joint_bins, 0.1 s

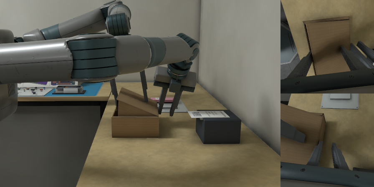R joints 95 17 -93 73 -59 72 -38, 662 53 57, -17 49 -85, 98 5 -17, 30. L joints 114 24 -102 114 100 -80 0, 544 58 90, 16 1 -99, 99 4 16, 88. Torso joints 542. Base. Camera 619 -1018 335, -4 98 -20, 100 4 0

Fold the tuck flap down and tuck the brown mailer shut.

128 128 128 128 128 128 128 61 128 128 128 126 131 128 126 173 128 128 128 128
